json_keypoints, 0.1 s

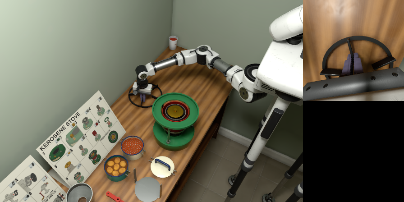R 823 79 823, 0 1 -100, 95 31 0, 5. Base. Camera 179 1006 2042, 36 -57 -74, -85 -53 -1
{"arm": {"points": [823.8, 77.7, 942.7, 811.3, 74.8, 822.7, 835.5, 82.7, 822.7]}, "base": [0.0, 0.0, 0.000]}

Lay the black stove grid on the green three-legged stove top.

{"arm": {"points": [822.7, 79.5, 993.7, 813.1, 76.7, 873.7, 832.5, 82.6, 873.7]}}
